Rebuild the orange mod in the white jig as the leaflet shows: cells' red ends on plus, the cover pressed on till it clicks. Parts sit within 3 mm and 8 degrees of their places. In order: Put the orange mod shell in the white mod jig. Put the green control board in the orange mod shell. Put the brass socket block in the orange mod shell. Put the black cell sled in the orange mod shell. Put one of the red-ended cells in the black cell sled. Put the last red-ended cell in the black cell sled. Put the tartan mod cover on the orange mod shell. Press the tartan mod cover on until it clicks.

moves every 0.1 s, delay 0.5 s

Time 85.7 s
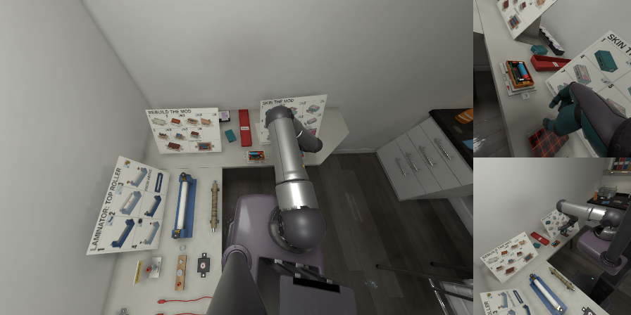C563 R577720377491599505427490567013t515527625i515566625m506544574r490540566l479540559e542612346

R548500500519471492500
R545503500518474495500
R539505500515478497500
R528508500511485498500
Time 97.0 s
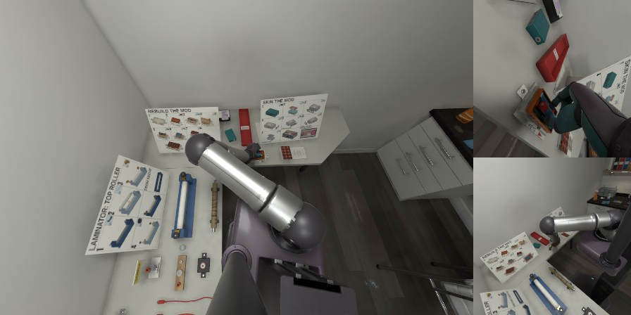C563 R533725372551586503494500600005t515532625i516561626m506544566r490542558l478541553e476604312

Rt499500500i500499500
Rt500498500i500502500
Rt500496500i500504500
Rt501493499i500508499m500500502r500500502l500500501
Rt500496499i499506499m500499505r500499505l500500503
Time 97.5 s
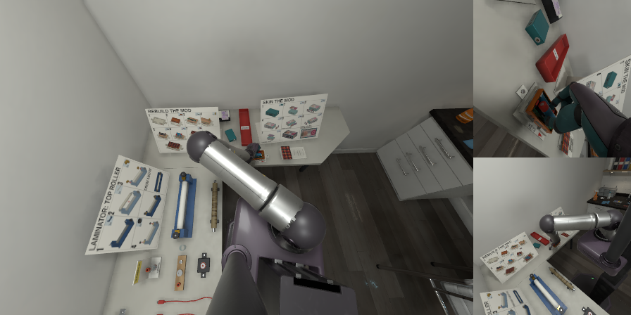C563 R533725372550587503494500600005t515532625i516561626m506544566r490542558l478541553e477603313

Ri499503499l501498505
Rt500501500i499499500m500499505r500499504
Ri500499500r500499503l500500502
Rr500500502l500500502
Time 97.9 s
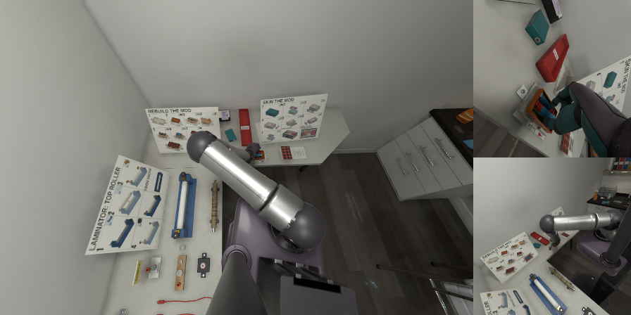C563 R533725372550587503494500600012t515528625i516565626m507545566r490542559l478541553e477603313

Ri500499500m500501502r500500502
hold
R501499499
R501498499
R501497499
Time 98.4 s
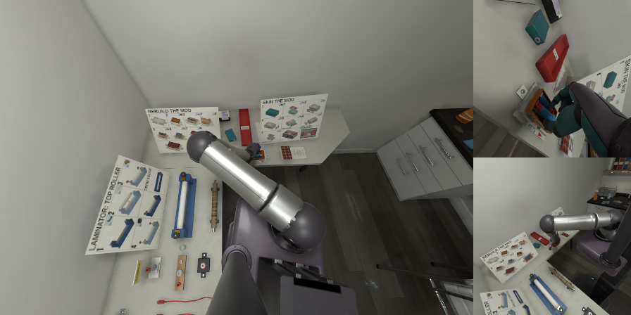C563 R533725372550587503494500600014t515527624i515567625m507543573r490541566l478540559e477603313

R501496499
R501496499
R501496499
hold
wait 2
